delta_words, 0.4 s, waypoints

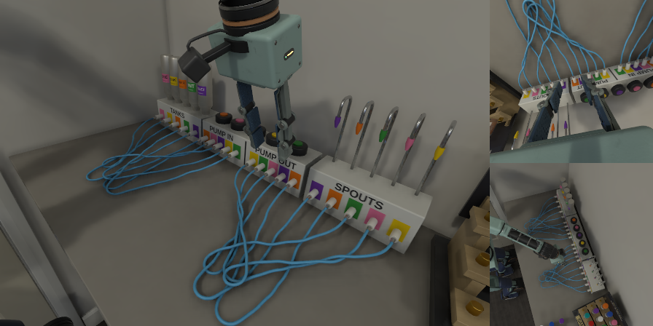R 51 178 367, 24 93 27, -75 0 67, 45. Base. Camera 1227, 3 52 85, 100 -6 0

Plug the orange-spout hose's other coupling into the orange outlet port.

done
